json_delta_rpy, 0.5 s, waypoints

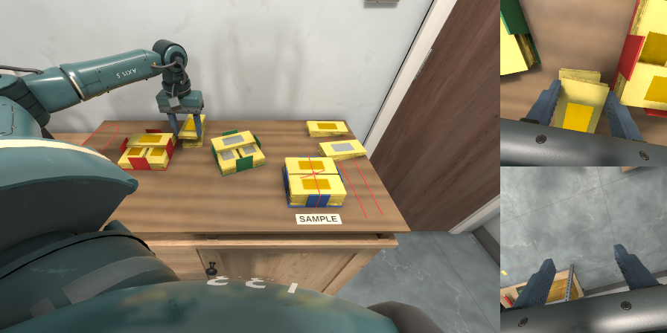R 252 -399 1039, 1 0 -100, 87 50 1, 76. L 414 497 909, -2 0 -100, -52 86 1, 56. Base. Head 35 45. Camera 96 47 1279, 58 41 -71, 57 -82 0

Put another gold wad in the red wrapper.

{"right": {"position": {"x": 0.4, "y": 0.2, "z": 0.6}}, "left": {"position": {"x": -26.2, "y": 3.6, "z": 41.4}, "rotation": {"roll": -1.1, "pitch": 1.5, "yaw": 26.1}, "grip": 0.48}, "base": {"forward": -0.4, "left": -0.2, "turn_left": 0.0}}
